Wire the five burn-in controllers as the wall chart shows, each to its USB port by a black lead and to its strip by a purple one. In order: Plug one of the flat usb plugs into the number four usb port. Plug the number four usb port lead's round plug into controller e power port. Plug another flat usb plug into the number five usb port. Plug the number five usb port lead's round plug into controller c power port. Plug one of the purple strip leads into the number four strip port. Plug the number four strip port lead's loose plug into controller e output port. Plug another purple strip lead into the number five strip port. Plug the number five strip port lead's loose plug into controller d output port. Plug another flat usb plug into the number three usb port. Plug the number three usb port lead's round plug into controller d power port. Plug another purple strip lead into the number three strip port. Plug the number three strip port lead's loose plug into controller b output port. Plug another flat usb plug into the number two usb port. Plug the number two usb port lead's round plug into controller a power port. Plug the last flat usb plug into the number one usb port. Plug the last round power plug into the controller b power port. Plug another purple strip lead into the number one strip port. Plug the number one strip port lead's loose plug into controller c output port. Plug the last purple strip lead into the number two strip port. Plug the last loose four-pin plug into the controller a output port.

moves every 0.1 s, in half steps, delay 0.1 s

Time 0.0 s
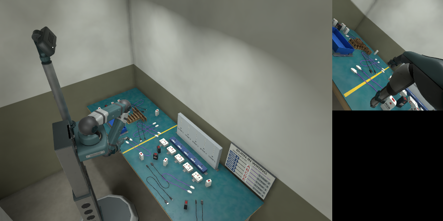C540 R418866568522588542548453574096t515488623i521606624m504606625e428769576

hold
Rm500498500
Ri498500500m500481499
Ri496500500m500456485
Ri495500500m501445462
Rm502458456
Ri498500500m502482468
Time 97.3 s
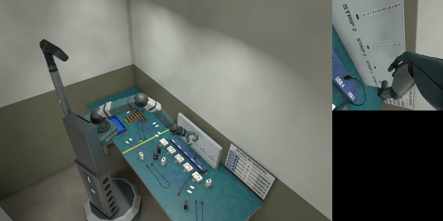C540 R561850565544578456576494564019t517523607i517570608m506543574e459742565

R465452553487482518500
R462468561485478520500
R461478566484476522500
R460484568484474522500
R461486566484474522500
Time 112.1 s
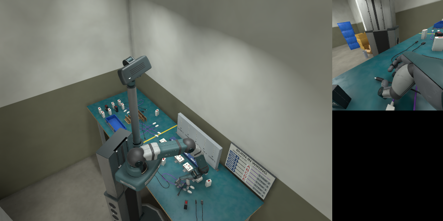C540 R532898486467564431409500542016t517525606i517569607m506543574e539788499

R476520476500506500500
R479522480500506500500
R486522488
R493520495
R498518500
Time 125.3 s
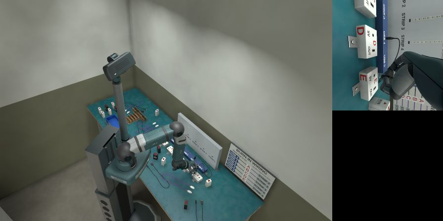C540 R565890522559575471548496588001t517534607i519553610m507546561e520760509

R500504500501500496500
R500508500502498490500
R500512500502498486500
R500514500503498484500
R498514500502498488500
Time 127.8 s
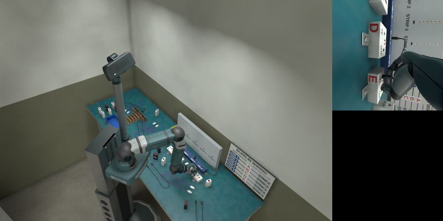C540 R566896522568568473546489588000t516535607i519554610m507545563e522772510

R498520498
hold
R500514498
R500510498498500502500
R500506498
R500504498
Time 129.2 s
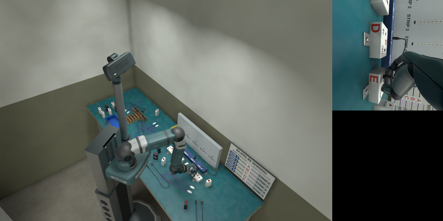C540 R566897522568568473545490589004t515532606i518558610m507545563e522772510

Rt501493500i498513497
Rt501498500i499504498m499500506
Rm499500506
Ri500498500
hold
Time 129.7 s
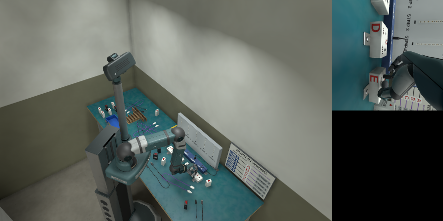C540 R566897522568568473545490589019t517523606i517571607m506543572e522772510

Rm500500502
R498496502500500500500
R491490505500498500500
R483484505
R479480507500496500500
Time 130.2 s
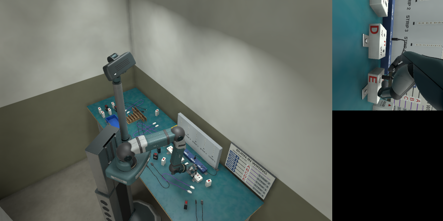C540 R564895523568568474545490589019t517524606i517571608m506543574e521770511

R478478509
R481480507500496500500
R487480504
R494476501
R498462500
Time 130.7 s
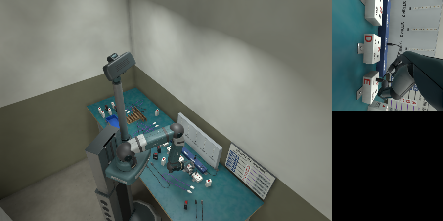C540 R560889524569568475542490590019t517524606i517571608m506543574e520765512

R500440500
R500420500
R500402500
R500392498
R500390498
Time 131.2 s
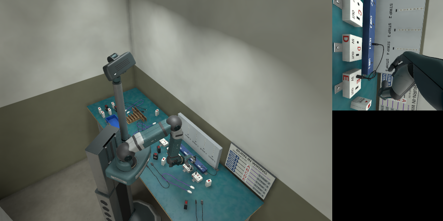C540 R559867524569568475542490590019t517524606i517571608m506543574e513743510

R500398498
R502410498
R502428498
R502450498
R500474498
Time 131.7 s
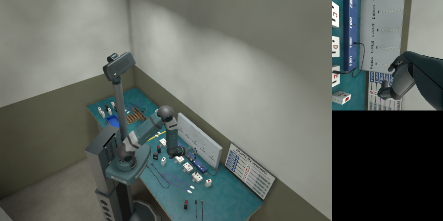C540 R559846524569568475542490590019t517524606i517571608m506543574e501723504

R500490500
hold
hold
hold
R503504492502504502500
R509506485503508505500
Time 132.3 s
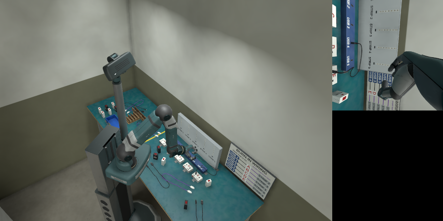C540 R560845524568569475543490590019t517524606i517571608m506543574e500722504

R512512474507512509500
R516516462510518512500
R522520451514524514500
R524524443515528517500
R524526441515528517500
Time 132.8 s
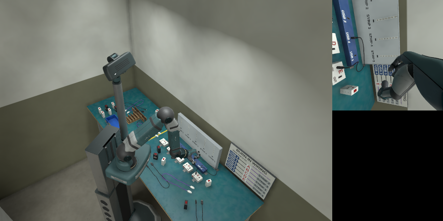C540 R564850514555579472560487579019t517524606i517571608m506543574e503723498

R522526441515528517500
R520526438516530515500
R519524436516530515500
R517526436516530515500
R514526438516530513500
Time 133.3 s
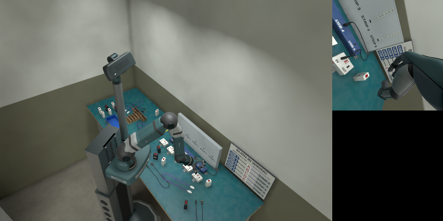C540 R568857498535589472580487558019t517524606i517571608m506543574e508727490

R514526438516530513500
R513526435516532513500
R511524435516532513500
R509524435514530512500
R506526436514530511500
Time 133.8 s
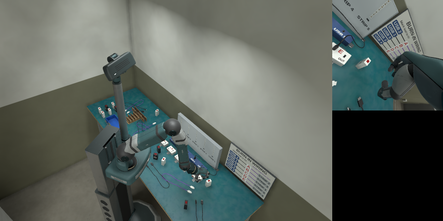C540 R570864482517596478594490532019t517524606i517571608m506543574e512731481

R505526436516532511500
R503526436516532511500
R503526436515532509500
R500528437513530508500
R499532443513528508500
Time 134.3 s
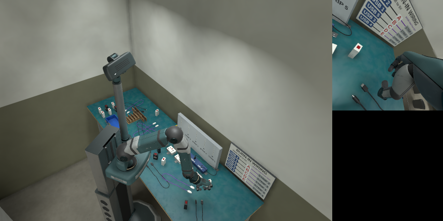C540 R571872467504599489600496502019t517524606i517571608m506543574e515736471

R497542455509522506500
R497556467508516503500
R499568480
R500574490502504500500
R499572496
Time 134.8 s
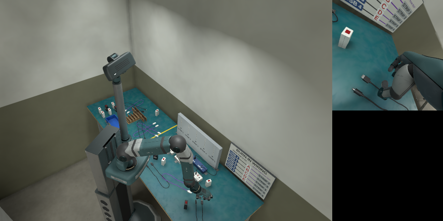C540 R570887460499600495599500489019t517524606i517571608m506543574e521749465

R498562498
R498544500
R500528500
R500514500
hold
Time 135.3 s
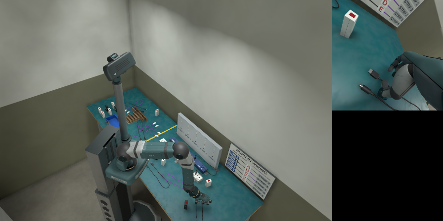C540 R570898460499600495599500489019t517524606i517571608m506543574e524759465

hold
hold
R501502506500498500500
R501504516500496500500
R501510529500494500500
R504512539500492500500
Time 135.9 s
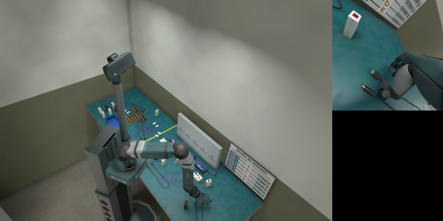C540 R570899463500600495600500491019t517524606i517571608m506543574e524760467

R505514543500490500500
R503514543500490500500
R502518537500492500500
R501518529500494500500
R499520516
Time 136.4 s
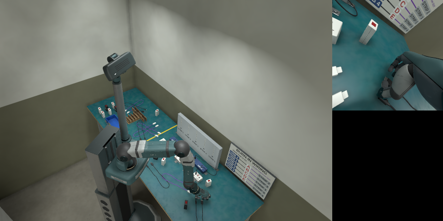C540 R571903472500600495600500499019t517524606i517571608m506543574e526764473

R500520502
R499514492500502500500
R499508484500504500500
R498504477500506500500
R498504473500506500500
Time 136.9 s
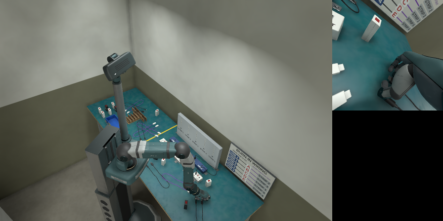C540 R571906470500600495600500497018t517524606i517570607m506543574e526767471

R498502473500506500500i500500501
R498502473
R497502479500504500500
R498502486
R499502492500502500500
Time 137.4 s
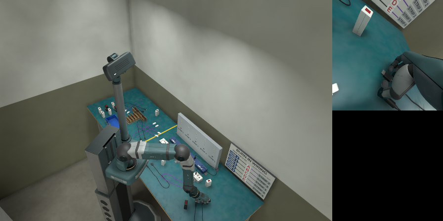C540 R571906465500600495600500493018t517524606i517569607m506543574e526767468

Ri499501501
Ri499502502
R498502498
Rt501504500i500497501
Rt501505500i501495500
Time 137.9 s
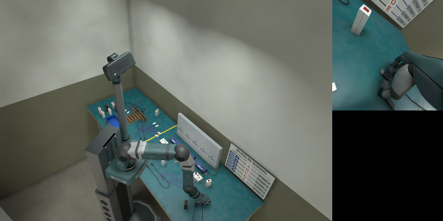C540 R571906464500600495600499493017t517524606i517569608m506543574e526767468

hold
Rt500503500i500495500
Ri500496500
Rt500502500i500496501
Rt500502500i500496501
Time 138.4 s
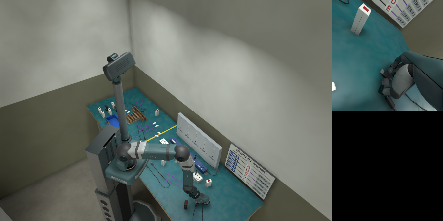C540 R571906464500600495600499493009t517530606i518563607m506543574e526767467

Rt500503500i500496500
Rt500504500i500495500
Rt500502500i500499500
Rt500500499i500499499m500500499
R498504500t501502498i501497498m500500497
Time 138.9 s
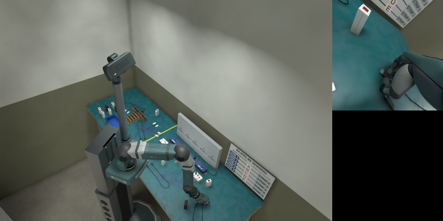C540 R571906464500600495600499493005t517532607i518560608m506543574e526767467

Rt501504497i501495497
Ri501495498m500500497
Rt500504499i501494499m500500497
Rm500500497
Rt500504498m500500497
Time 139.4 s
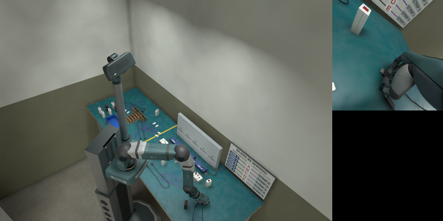C540 R571906464500600495600499493004t518533606i518560607m506543570e526767467

Rm500500497
hold
Rm500500497
hold
R498498500
R498490500m500501498
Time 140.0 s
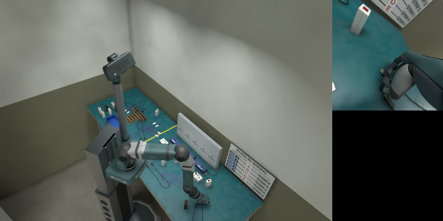C540 R571906464500600495600500493004t518533606i519560608m506543565e526767467

R500482500
R500476500
R500472500
R500472500
R500482500
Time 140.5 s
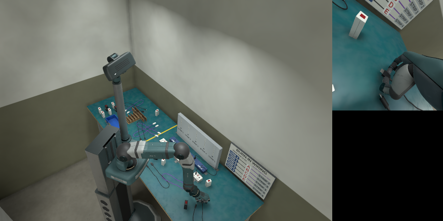C540 R571900464500600495600500493004t518533606i519560608m506544563e525761468

hold
R500498500
hold
hold
hold
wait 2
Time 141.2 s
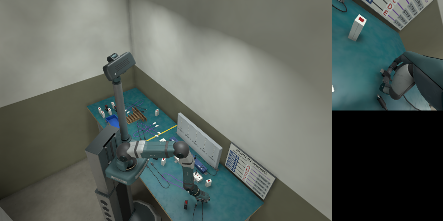C540 R571899464500600495600500493004t518533606i519560608m506545563e525760468

Ri501494496
hold
R502500498502502500500
R509500497504506499500
R519502497509512497500
R531502495513520494500
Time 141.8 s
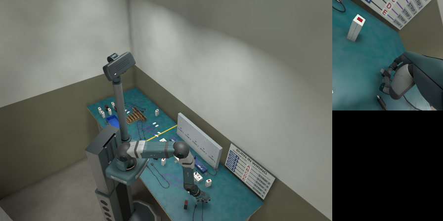C540 R572899464500600497599499490004t518533606i519560608m506545563e525761467

R538502492517526493500
R540502492520528491500
R542502493520528491500
R544502493522528491500
R542502493522528491500
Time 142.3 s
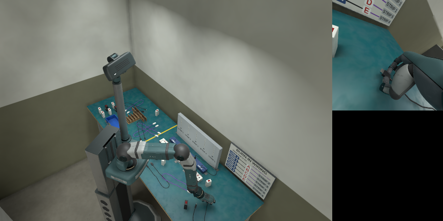C540 R582900463508599513594497467004t518533606i519560608m506544563e525765466

R542502493522526491500
R542502493522526491500
R542504493522526489500
R537506494520524491500
R527512494515518492500
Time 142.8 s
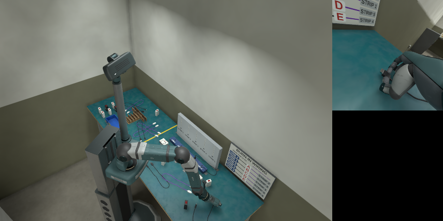C540 R594900462521594528583498444004t518533606i519560608m506544563e526771465

R519514497511512496500
R509520497505506497500
R504522499503504496500
R502520498506508491500
R505512497511514486500
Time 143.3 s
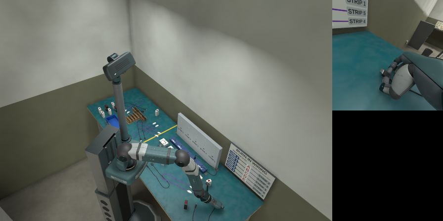C540 R598905462527590533578500437004t518533606i519560608m506545563e527778465

R507506497515518482500
R511504498520520479500t499503499
R510504500520520477500
R510504500520518477500
R511504498522518479500
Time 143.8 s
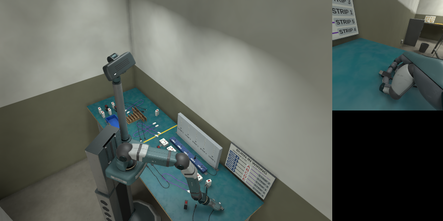C540 R601906462548578540566498425004t518533606i519559607m506544563e526785465

R511504498519516481500
R508504499515512484500
R506504499510508489500
R504502499505504495500
R502502500
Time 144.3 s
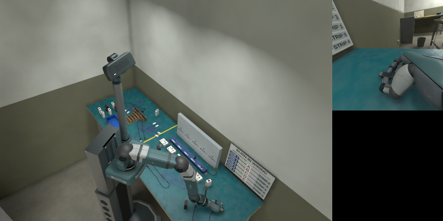C540 R603906461563565544557500418005t518532606i519559607m506544563e526790465

hold
hold
Rt500502499i501496499
Rt500501500i500499500
Rt500498500i500502500
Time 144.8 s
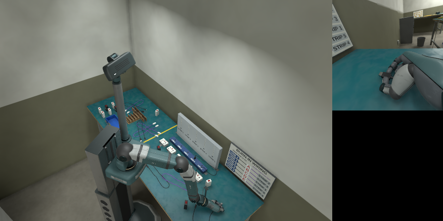C540 R604906461563564544557500418005t518532607i519559607m506544563e526790465

Rt500497500i500503500
hold
Ri500501500
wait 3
Rt500499500
hold
hold
R500496502t499494501i499507500m500500502
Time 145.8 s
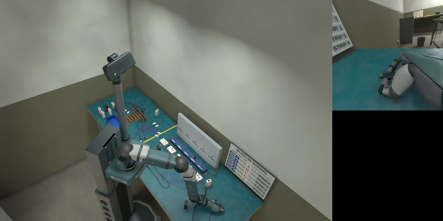C540 R604906461563564544557500418010t518529607i519562608m506544563e526790465

R500490502m500500505
R502486500t499496500i499506500m500498509
R502486500i499503500m500499508
R503492496m500500506
R501498492
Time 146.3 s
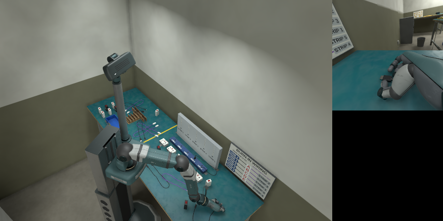C540 R604903461563564544557500418018t517523607i517570608m506543573e526788465

R501506492500502500500
R501510496
R500514500
R500512500
R498508500
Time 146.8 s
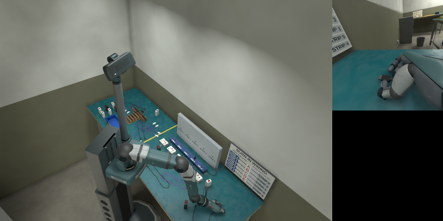C540 R604905460563564543557500418019t517523607i517570608m506544574e526790465

hold
Rm500500501
hold
R500504500t500506499i500495500
hold
hold
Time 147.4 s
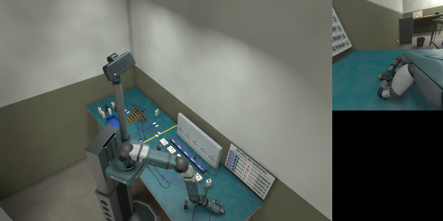C540 R604905460563564543557500418015t517526606i517568608m506543574e526791464

Rt500502500i501495500
Ri501495500
Rt500501500i501495500
Rt500503500i500495500
Rt500502500i500495500
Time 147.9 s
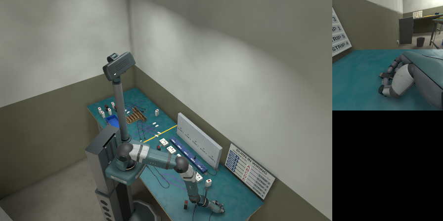C540 R604905460563564543557500418008t518530606i518561608m506543574e526791464

Rt500498500i500495500
Rt500501499i500498499
Rt501504499i501496498m500500498
Rt501507498i501495497m500500497
Rt500507498
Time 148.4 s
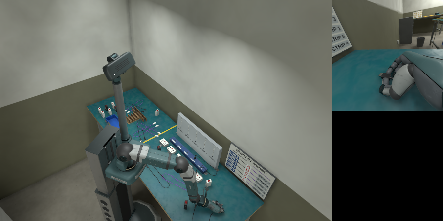C540 R604905460563564543557500418005t518531606i518558608m506543574e526791464

Ri501494497m500500497
Rm500500497
Rt500506497i501493497
Rm501500497
hold
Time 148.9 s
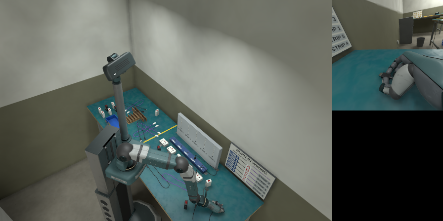C540 R604905460563564543557500418005t518532607i518559608m506544570e526791464

Rt500506497m500500497
hold
Rm500500497
R500500502
R500498502m500500497
